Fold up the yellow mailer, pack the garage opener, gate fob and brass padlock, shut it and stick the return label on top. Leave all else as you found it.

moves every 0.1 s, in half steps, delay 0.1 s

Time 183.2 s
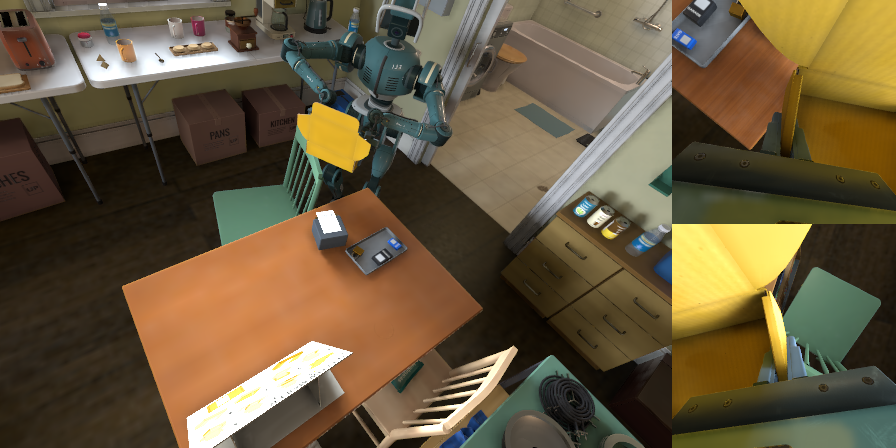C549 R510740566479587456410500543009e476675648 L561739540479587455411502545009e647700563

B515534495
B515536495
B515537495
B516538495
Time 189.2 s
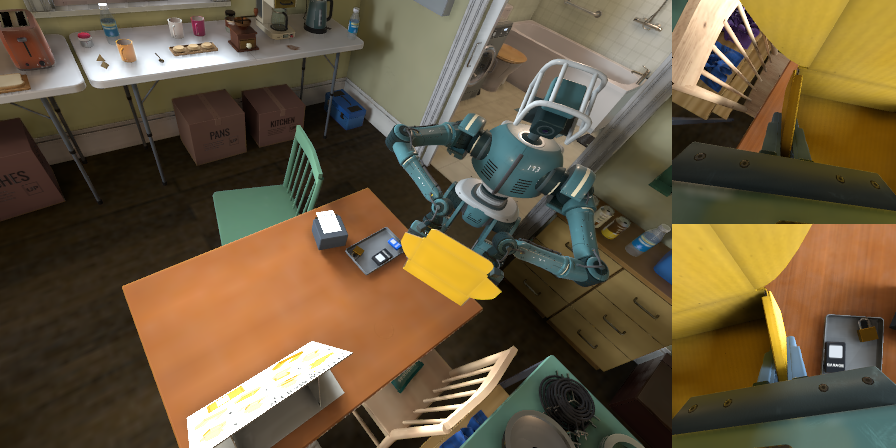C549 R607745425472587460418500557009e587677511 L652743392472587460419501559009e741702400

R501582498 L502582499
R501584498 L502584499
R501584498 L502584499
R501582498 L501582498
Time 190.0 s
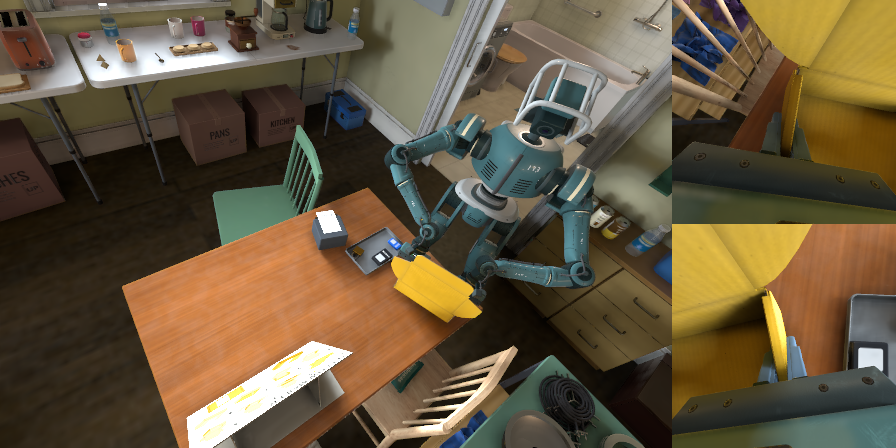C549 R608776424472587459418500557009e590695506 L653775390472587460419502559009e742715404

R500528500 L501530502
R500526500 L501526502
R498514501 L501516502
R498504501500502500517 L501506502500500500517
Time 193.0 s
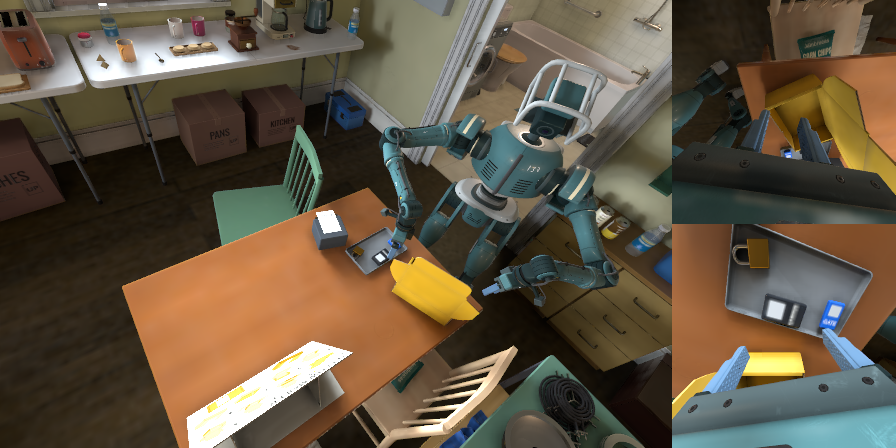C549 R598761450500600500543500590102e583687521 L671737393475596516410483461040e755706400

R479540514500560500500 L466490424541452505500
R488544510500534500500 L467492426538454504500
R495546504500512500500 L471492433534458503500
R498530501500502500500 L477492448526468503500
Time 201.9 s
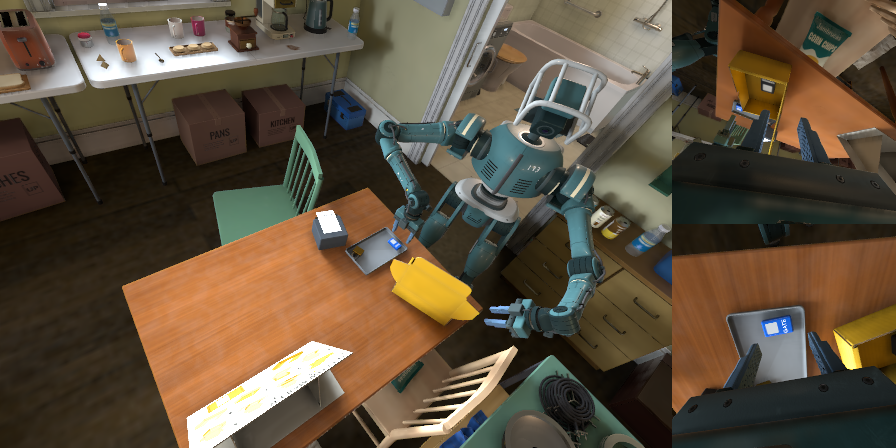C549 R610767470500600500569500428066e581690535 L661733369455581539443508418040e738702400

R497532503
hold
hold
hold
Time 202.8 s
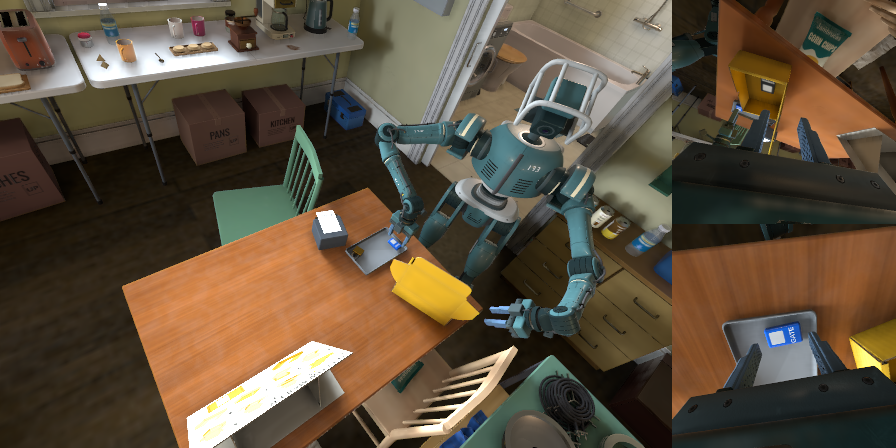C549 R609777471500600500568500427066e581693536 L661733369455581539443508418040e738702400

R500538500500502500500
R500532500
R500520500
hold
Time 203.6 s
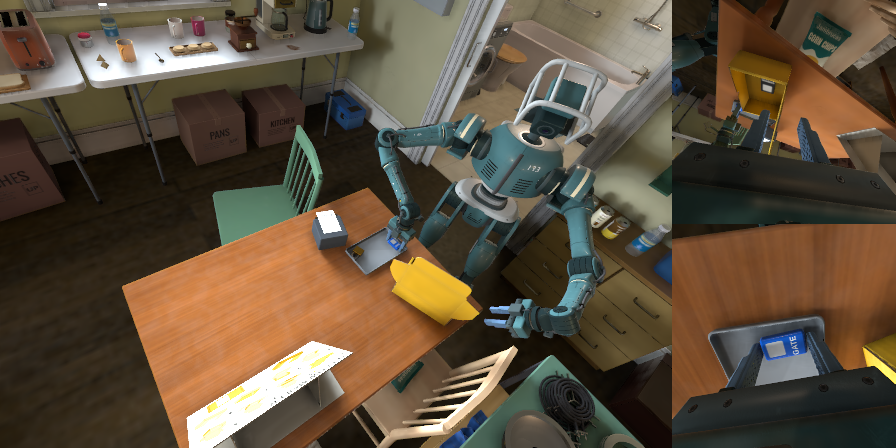C549 R609784471500600500567500426061e582697534 L661733369455581539443508418040e738702400

hold
R500500500500500500495
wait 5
R500498500
R500484500
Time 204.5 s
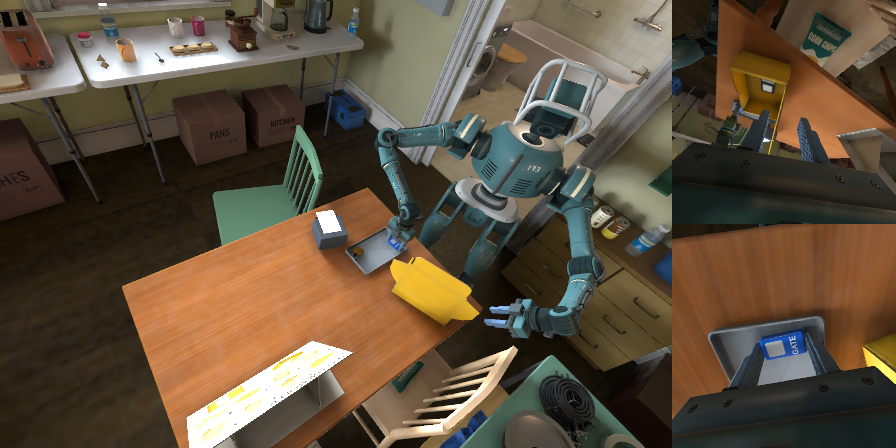C549 R609784471500600500567500426056e582697534 L661733369455581539443508418040e738702400

R500468500
R500452500
R500448500
R502464499
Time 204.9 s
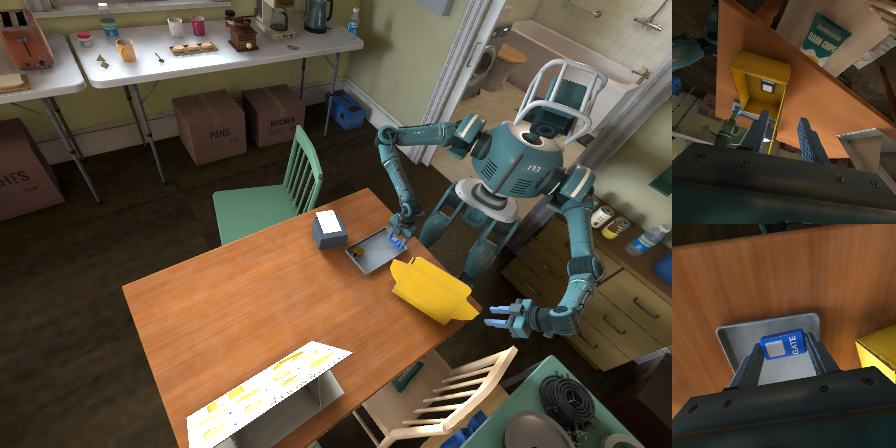C549 R609778471500600500567500426056e581695535 L661733369455581539443508418040e738702400

hold
hold
hold
R500472500e497484505
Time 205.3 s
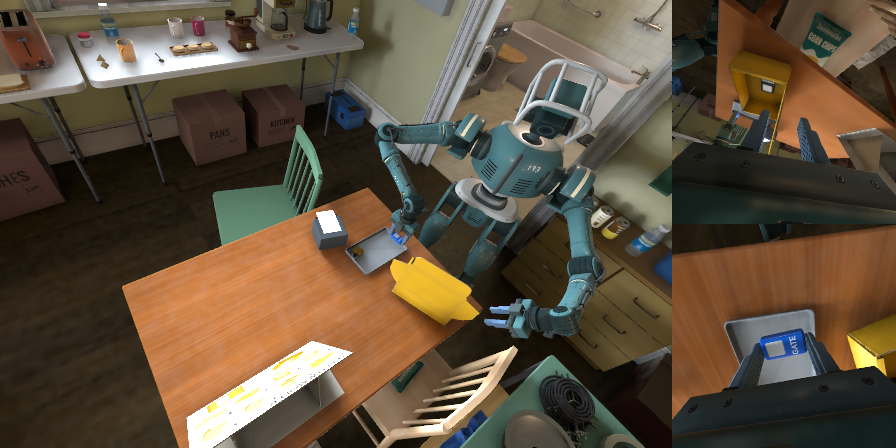C549 R609774471500600500567500426056e581693536 L661733369455581539443508418040e738702400

R501442498e497468503
R515432479500498500500
R531444456500494500500
R550468426500490500500
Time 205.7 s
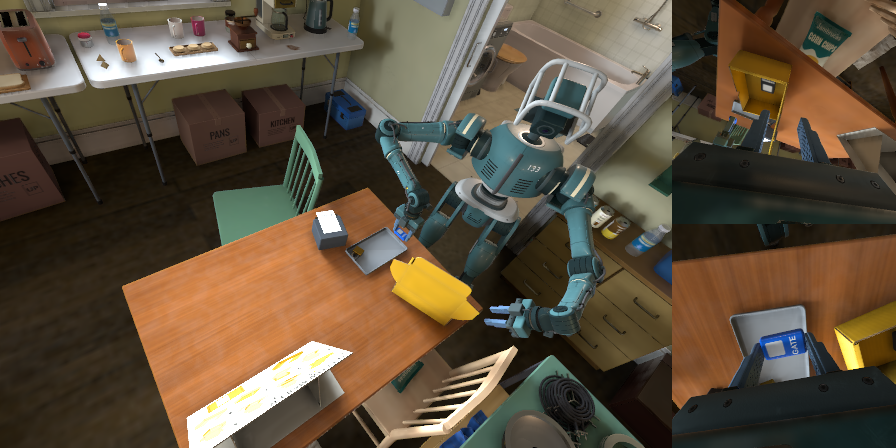C549 R611763468500600500568500427056e581688536 L661733369455581539443508418040e738702400

R564486403500488500500
R573498396500486500500
R574500394500486500500e547508381
R574500394500488500500e557506386
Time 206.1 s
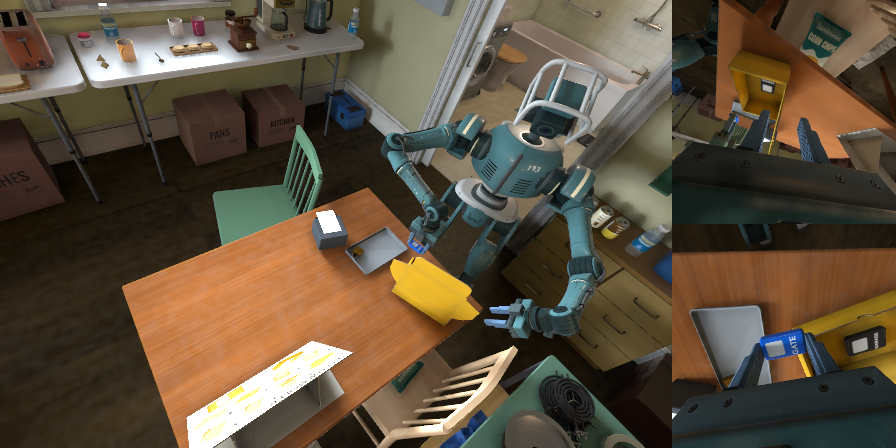C549 R624760449500600500574500433056e585689515 L661733369455581539443508418040e738702400

R572500394498488501500e564502395
R570502395498486501500
R565506401498486501500
R551522423498490499500
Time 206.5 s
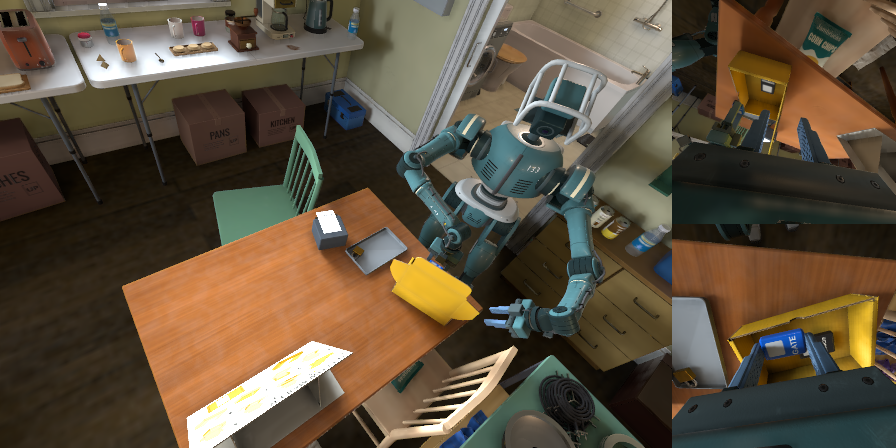C549 R639761427500600501580501441056e599690492 L661733369455581539443508418040e738702400

R533546453
R512568478498498501500
R502582491
R499576498e516534498
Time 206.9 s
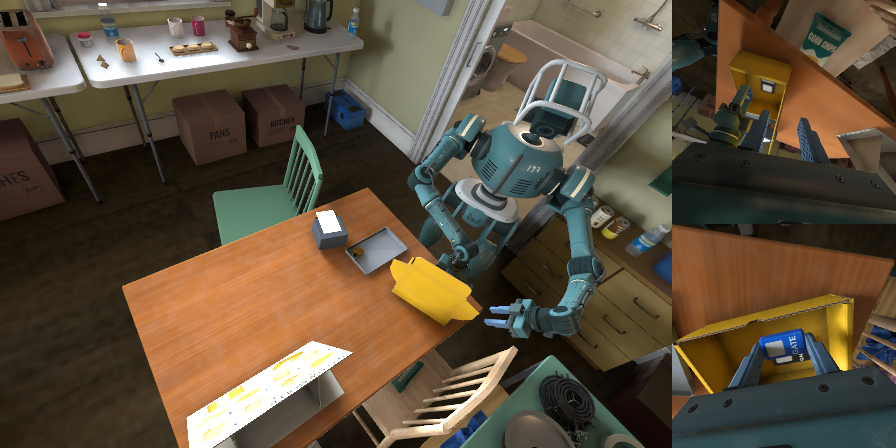C549 R646771418500600500582500443056e610696482 L661733369455581539443508418040e738702400

R500562500
R498546501
R498534501
R500518500
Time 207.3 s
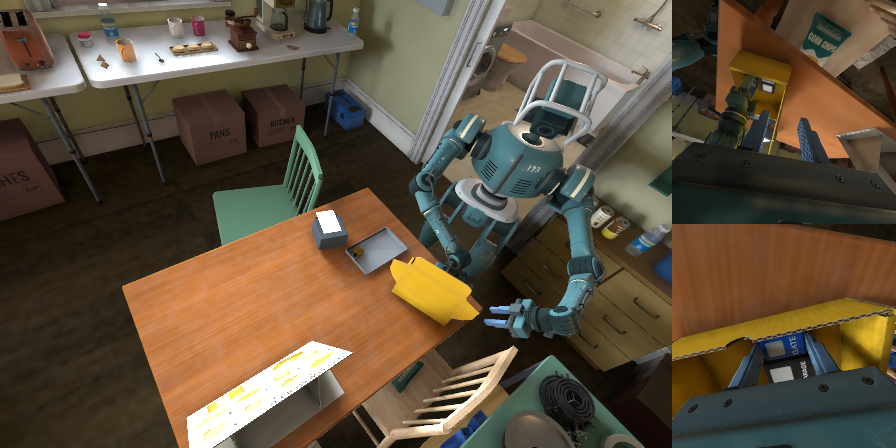C549 R645783418500600500583500443056e613703481 L661733369455581539443508418040e738702400

R501506502500500500510
hold
R500502500
hold
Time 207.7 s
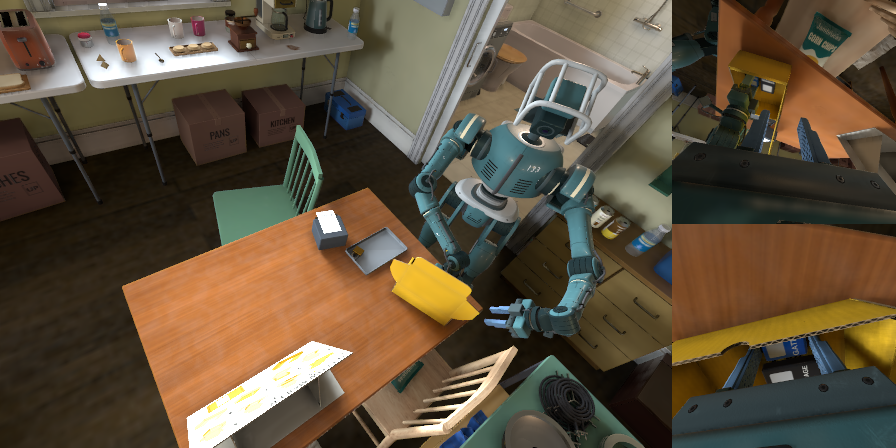C549 R645785418500600500583500444066e614705482 L661733369455581539443508418040e738702400

hold
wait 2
R500472500
R500440500
R500408500
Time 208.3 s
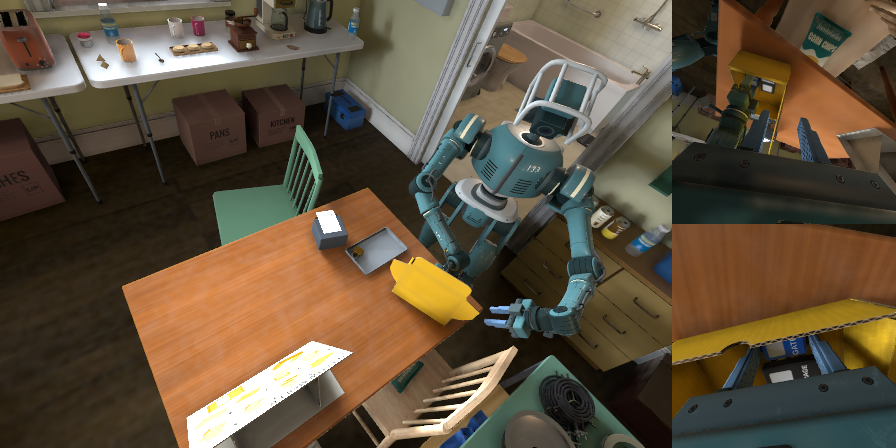C549 R646783418500600500582500443066e613704482 L661733369455581539443508418040e738702400

R495396504500500500495e474440505
R471406516
R443432535
R411464552502498499495
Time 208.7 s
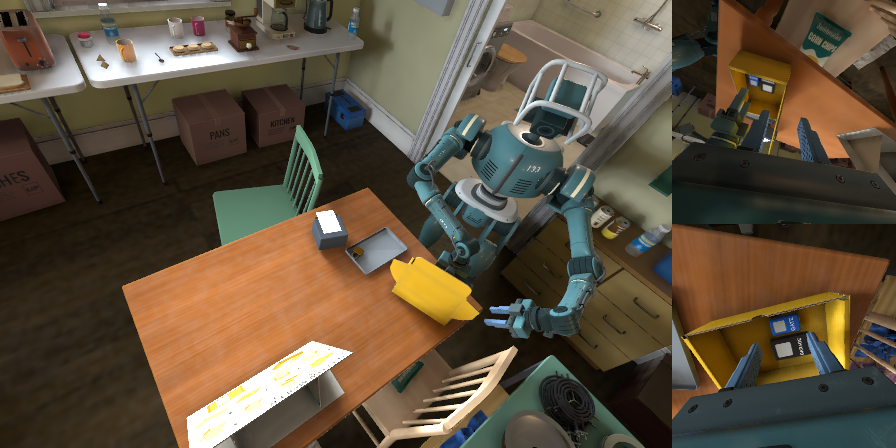C549 R643763419499600499583500444061e607693484 L661733369455581539443508418040e738702400

R391488562e429484580
R380500569502500499494e433492587
R380502569500500500500e441494592
R380500569e450492589
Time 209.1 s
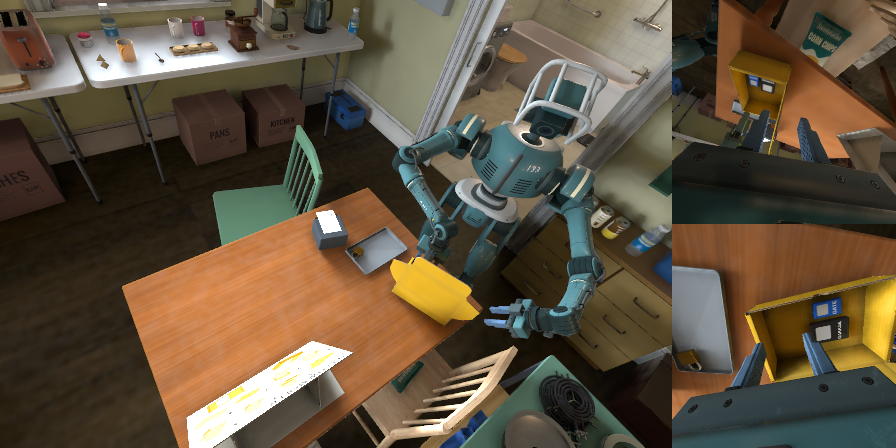C549 R622759431500600500583500444050e593689499 L661733369455581539443508418040e738702400

R380500567e460492586
R380500567e468496584
R379506563500498500500e476498575
R376516547e486504552
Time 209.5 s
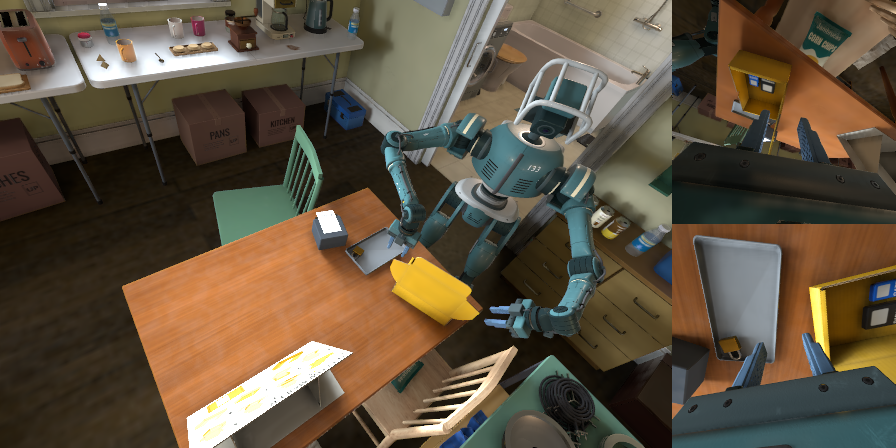C549 R597759445500600500583500444050e584688518 L661733369455581539443508418040e738702400

R376528531e494514524
R397546517e501522504
R424560509e506526490
R459562501
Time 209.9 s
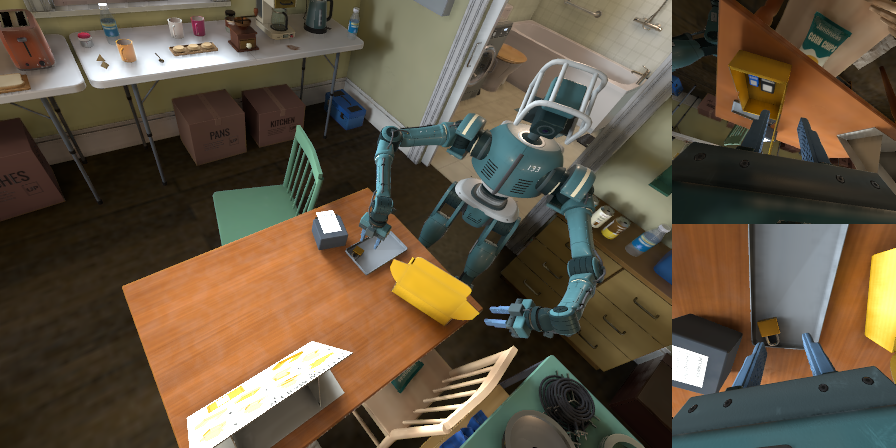C549 R572765453501600500583499445050e582690525 L661733369455581539443508418040e738702400

R487554499
R501534498
R501514498
hold
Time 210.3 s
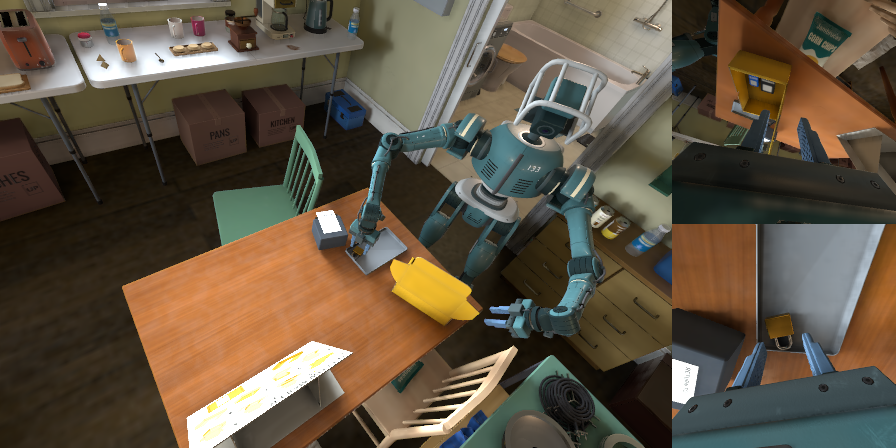C549 R567775454501600500584500445050e584695523 L661733369455581539443508418040e738702400

hold
R501510502
R501522502500502500500
R500530500
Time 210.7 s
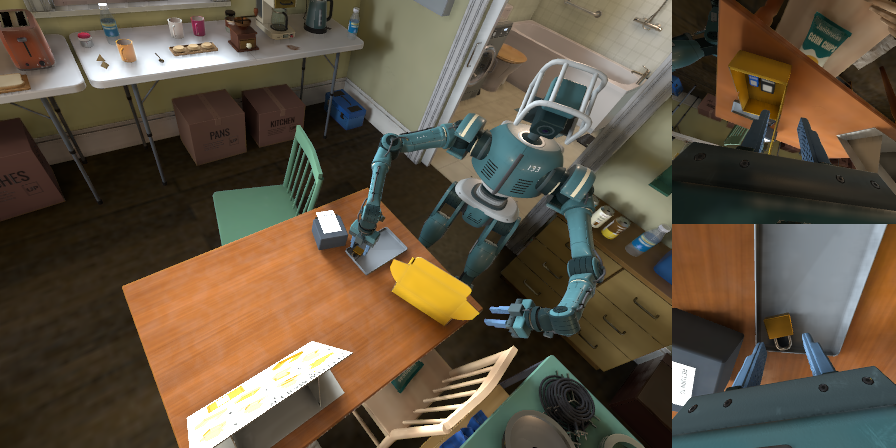C549 R567776454500600500584500445050e584696523 L661733369455581539443508418040e738702400

R500528500500502500500
R500526500
R500524500
R500516500
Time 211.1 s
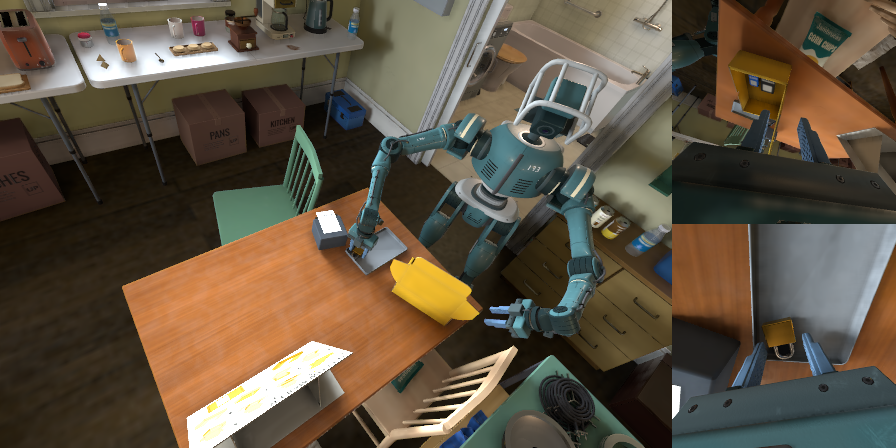C549 R567782454500600500583500444050e585699521 L661733369455581539443508418040e738702400

hold
hold
R500500500500500500492
R500500500
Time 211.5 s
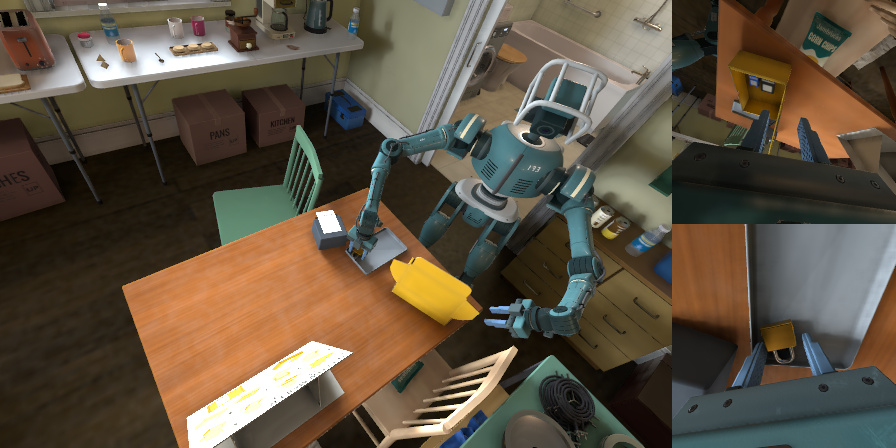C549 R567784454500600500583500444050e585700521 L661733369455581539443508418040e738702400

R500500500500500500492
R502500499500500500492
hold
R500500500500500500492
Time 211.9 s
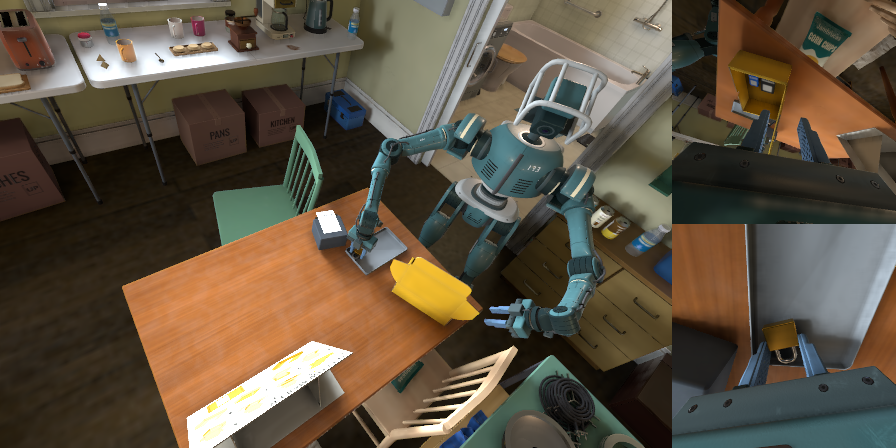C549 R567784454500600500583500444039e585700521 L661733369455581539443508418040e738702400

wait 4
R500496500
R502484501
R507468502
R509452504
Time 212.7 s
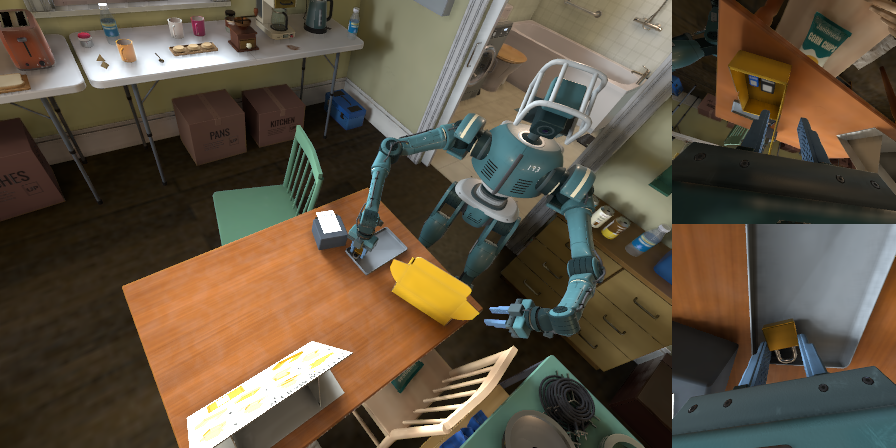C549 R567782454500600500583500444039e585699521 L661733369455581539443508418040e738702400

R511446503e490466517
R507462502
R502486501
hold
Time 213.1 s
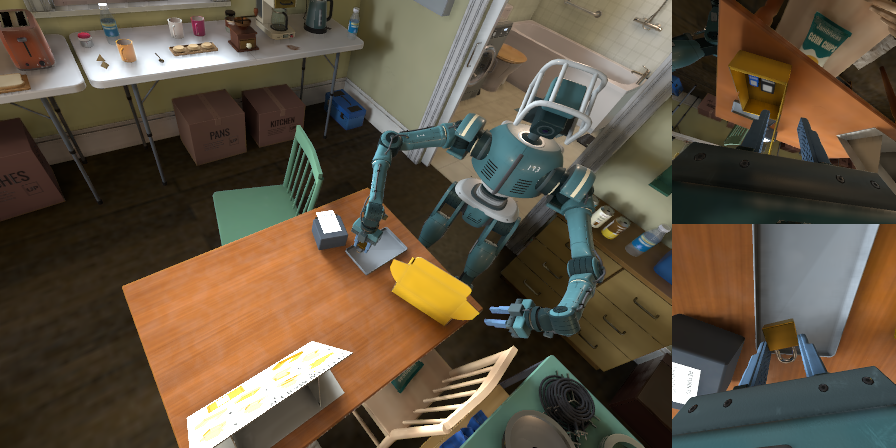C549 R569774454500600500583500444039e583694524 L661733369455581539443508418040e738702400

hold
R502468499
R506440498
R526430497
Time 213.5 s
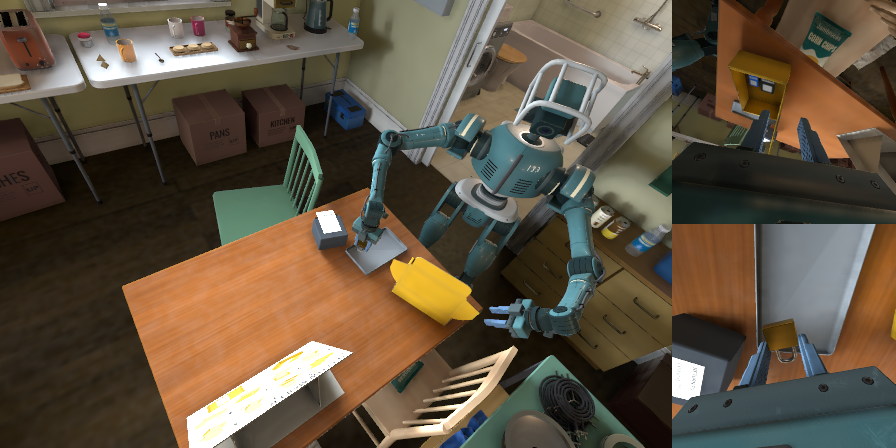C549 R569770454500600500583500444039e583693525 L661733369455581539443508418040e738702400

R554444491
R586466480
R607488466e507490465
R612500448
